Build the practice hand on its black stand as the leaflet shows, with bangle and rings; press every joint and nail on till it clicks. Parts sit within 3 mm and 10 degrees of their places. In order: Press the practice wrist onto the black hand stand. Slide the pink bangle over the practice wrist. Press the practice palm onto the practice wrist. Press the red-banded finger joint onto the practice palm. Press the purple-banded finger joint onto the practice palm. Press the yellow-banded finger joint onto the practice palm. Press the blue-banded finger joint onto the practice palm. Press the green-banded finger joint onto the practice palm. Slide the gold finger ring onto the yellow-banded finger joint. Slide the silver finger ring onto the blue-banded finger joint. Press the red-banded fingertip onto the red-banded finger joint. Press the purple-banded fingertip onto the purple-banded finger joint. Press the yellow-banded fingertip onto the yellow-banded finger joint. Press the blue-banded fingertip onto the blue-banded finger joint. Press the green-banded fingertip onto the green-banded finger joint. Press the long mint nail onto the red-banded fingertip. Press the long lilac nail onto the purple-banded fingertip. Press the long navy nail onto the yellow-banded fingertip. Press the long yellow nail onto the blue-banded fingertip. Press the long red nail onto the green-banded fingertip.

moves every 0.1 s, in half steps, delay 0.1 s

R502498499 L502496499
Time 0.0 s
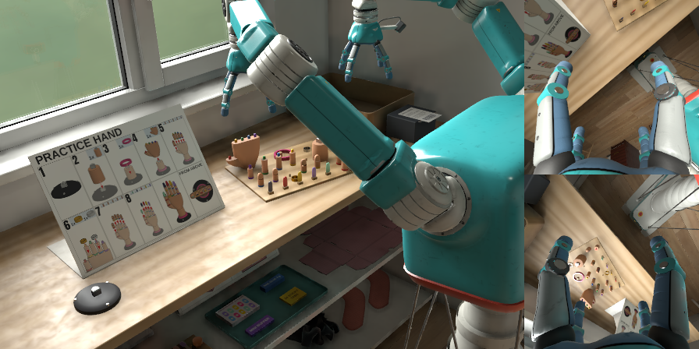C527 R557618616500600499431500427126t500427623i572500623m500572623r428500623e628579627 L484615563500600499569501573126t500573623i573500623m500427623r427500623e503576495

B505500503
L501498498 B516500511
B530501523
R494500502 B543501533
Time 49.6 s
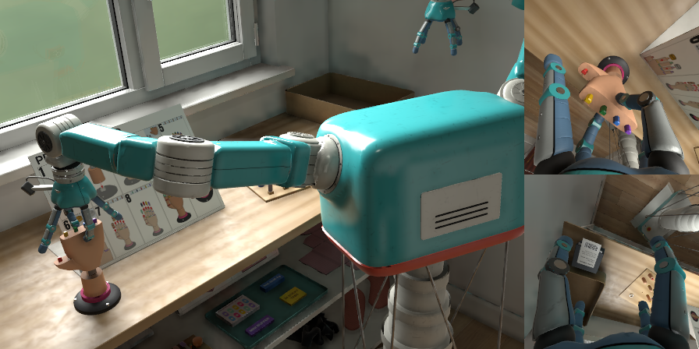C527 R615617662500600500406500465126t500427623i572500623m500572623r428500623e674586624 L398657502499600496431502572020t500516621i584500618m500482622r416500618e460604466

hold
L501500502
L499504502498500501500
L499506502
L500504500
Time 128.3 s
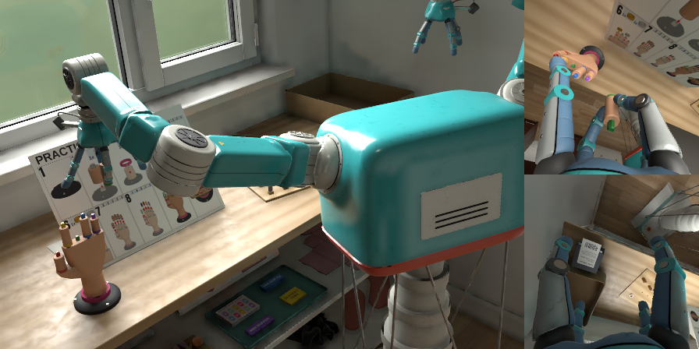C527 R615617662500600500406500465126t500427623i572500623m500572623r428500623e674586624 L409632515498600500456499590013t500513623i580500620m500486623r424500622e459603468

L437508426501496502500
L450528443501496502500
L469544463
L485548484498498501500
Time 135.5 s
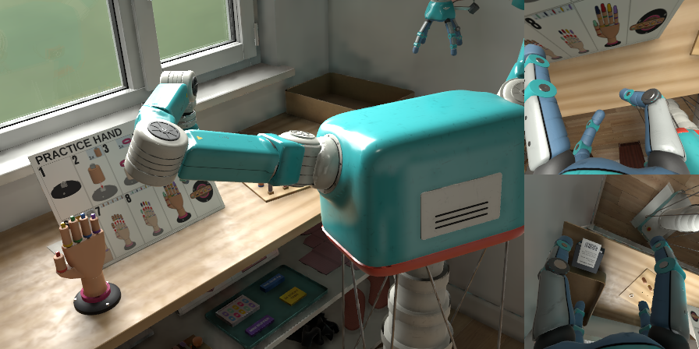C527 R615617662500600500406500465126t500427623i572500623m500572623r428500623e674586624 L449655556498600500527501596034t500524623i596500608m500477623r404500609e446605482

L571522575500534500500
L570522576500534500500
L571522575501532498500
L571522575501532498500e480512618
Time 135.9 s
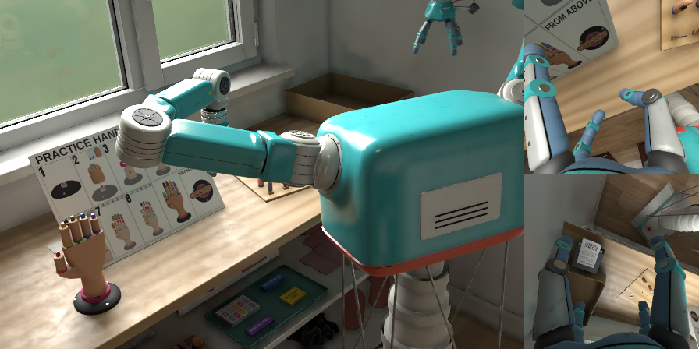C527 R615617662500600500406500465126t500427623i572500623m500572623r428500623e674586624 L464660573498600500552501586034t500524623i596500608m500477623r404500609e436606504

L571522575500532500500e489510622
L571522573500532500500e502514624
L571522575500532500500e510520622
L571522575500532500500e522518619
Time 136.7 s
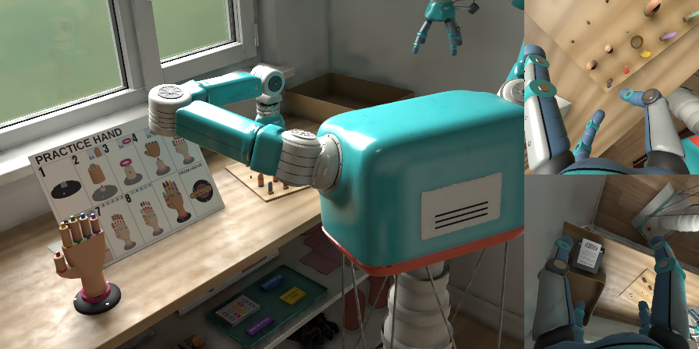C527 R615617662500600500406500465126t500427623i572500623m500572623r428500623e674586624 L496672607499600500585501553034t500524623i596500608m500477623r404500609e440614557

L560540564500522500500
L550546552502520499500
L538548537502516499500
L521544521502512499500
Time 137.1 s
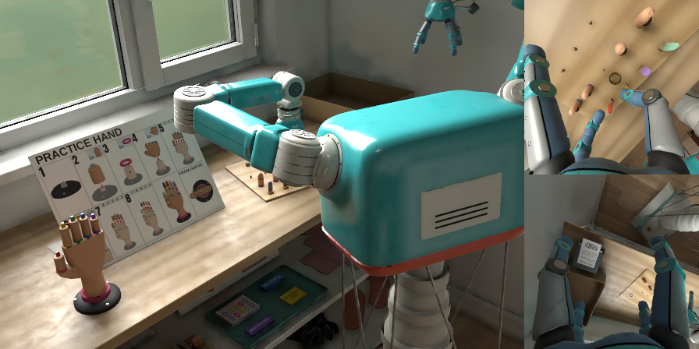C527 R615618662500600500406500465126t500427623i572500623m500572623r428500623e674586624 L508682620499600499593501537034t500524623i596500608m500477623r404500609e451621574

L512540511502510499500
L505530503500506500500
L502518499
L499508498
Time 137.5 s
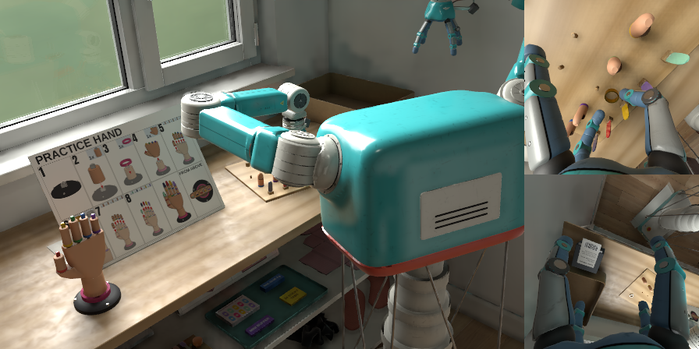C527 R615618662500600500406500465126t500427623i572500623m500572623r428500623e674586624 L510690622499600499595501532034t500524623i596500608m500477623r404500609e454626578

hold
hold
hold
L501504498502500499500
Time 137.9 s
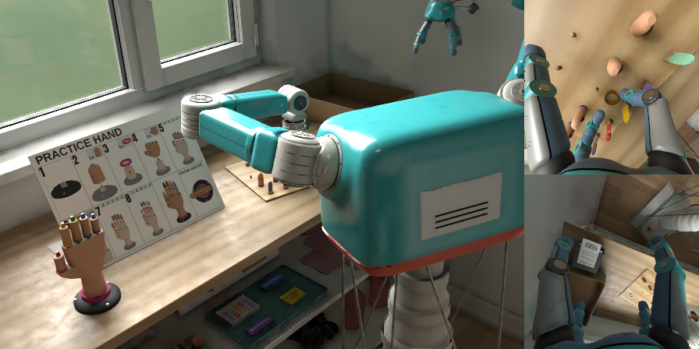C527 R615617662500600500406500465126t500427623i572500623m500572623r428500623e674586624 L510691622499600499595501532034t500524623i596500608m500477623r404500609e454627578

L501512498
L501516498
L501514498
L499510498
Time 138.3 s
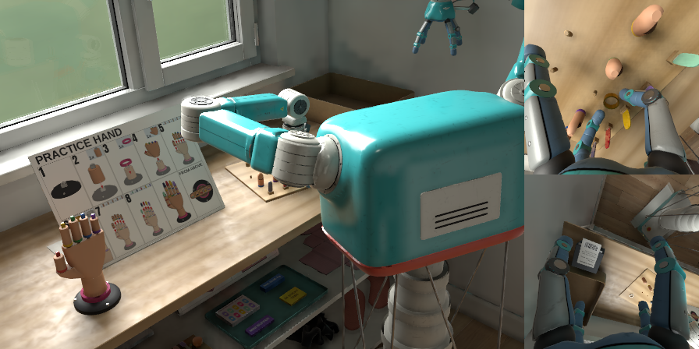C527 R615618662500600500406500465126t500427623i572500623m500572623r428500623e674586624 L510694622499600500595501532034t500524623i596500608m500477623r404500609e454629578

L499506498
hold
hold
Lt500496500m500504500
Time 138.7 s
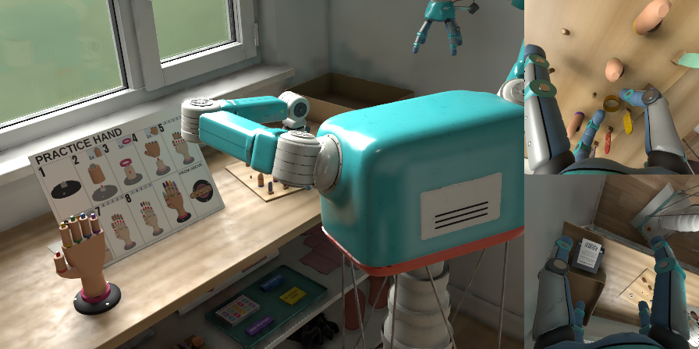C527 R615617662500600500406500465126t500427623i572500623m500572623r428500623e674586624 L510695622499600500595501532034t500524623i596500608m500477623r404500609e454630578

Lm500505500
Lt500496500
Lt500496500m500506499
L502500499t500496500m500507499
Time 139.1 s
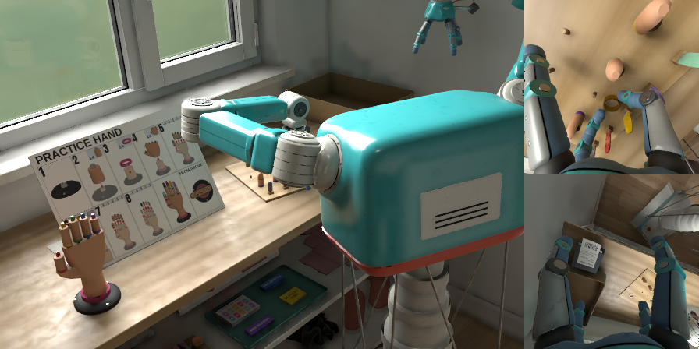C527 R615617662500600500406500465126t500427623i572500623m500572623r428500623e674586624 L510695622499600500595501532028t500520623i596500608m500478624r404500609e454630578

Lt500496500
Lt500496500m500505500
Lt500495500m500506500
Lt500499499m500504498
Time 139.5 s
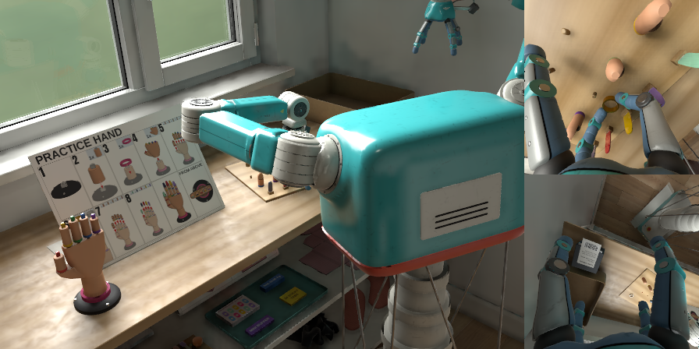C527 R615617662500600500406500465126t500427623i572500623m500572623r428500623e674586624 L510695622499600500595501532021t500516623i596500608m500481624r404500609e454630578

Lt500496498i497500503m500509496r503500502
Lt500496497i495500504m500510495r505500504
Lt500494497i495500504r505500504
L502496499i495500504m500509496r505500504
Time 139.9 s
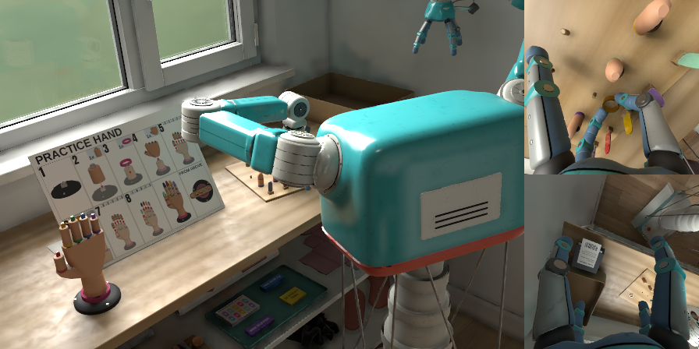C527 R615618662500600500406500465126t500427623i572500623m500572623r428500623e674586624 L510695622499600500595501532019t500515623i593500611m500483623r407500611e454630578

L502484499i495500504r505500504
L499472498i495500504r506500504
L499468498i494500504r506500504
L501472498r506500504
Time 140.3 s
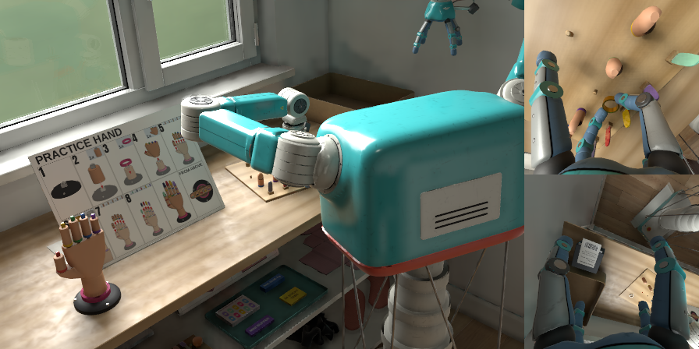C527 R615617662500600500406500465126t500427623i572500623m500572623r428500623e674586624 L510692622499600500595501532019t500515623i588500615m500483623r413500615e454628578

L501482498r506500503e499484498
Li496500502r505500503
hold
L500498500i496500502r502500501
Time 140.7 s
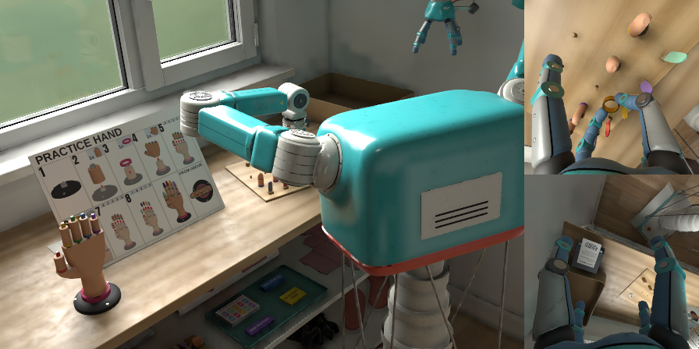C527 R615617662500600500406500465126t500427623i572500623m500572623r428500623e674586624 L510689622499600500595500532019t500515623i583500618m500483623r419500619e454625578

hold
L499494498
L496484493500498500500
L490470486500494500500
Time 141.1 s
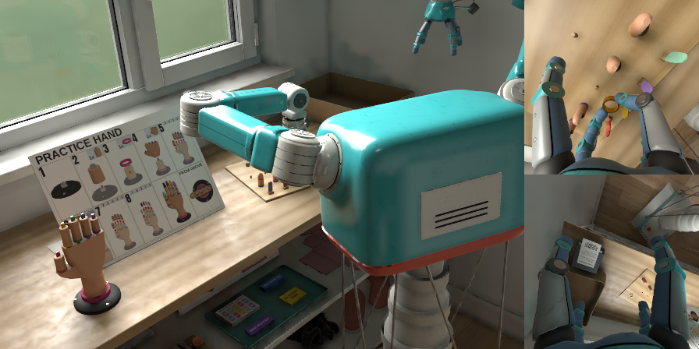C527 R615618662500600500406500465126t500427623i572500623m500572623r428500623e674586624 L510689622499600500595501532019t500515623i580500620m500483623r421500620e454625578

L475458470502490499500
L457452452502486499500
L443452437499482498500
L436456431498480499500
